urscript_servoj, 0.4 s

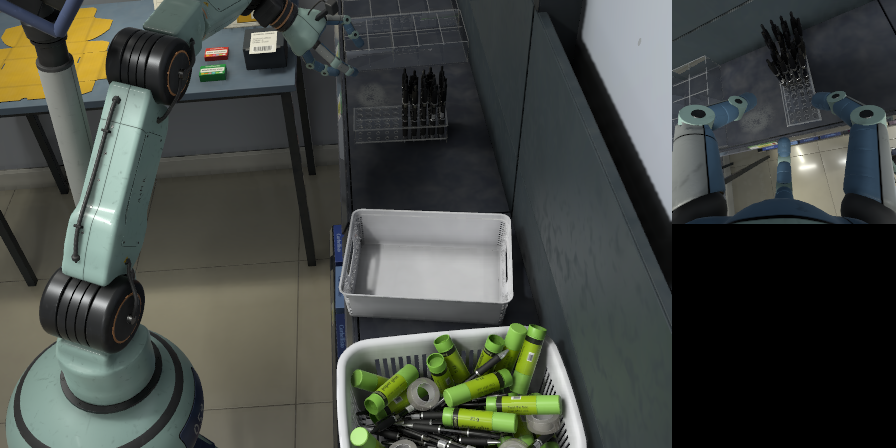R joints -71 36 66 -53 64 -134, 373 581 180, 70 6 -71, -50 -67 -55, 70, tips 0 -43 146, 37 22 146, -37 22 145. Torso joints 293. Base. Camera 434 -744 1012, -7 72 -69, 100 1 -8
servoj([-1.2474, 0.6300, 1.1594, -0.9282, 1.1235, -2.3309])
rq_move(129)
set_thumb([0.000, -0.043, 0.146])
set_index([0.037, 0.022, 0.146])
set_middle([-0.037, 0.022, 0.145])
set_torso([0.293])
set_base([0.000, 0.000, 0.0000])

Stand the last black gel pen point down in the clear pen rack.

servoj([-1.2911, 0.6029, 1.1913, -0.9305, 1.1563, -2.2988])
set_index([0.037, 0.022, 0.145])
set_base([0.000, 0.000, -0.0001])
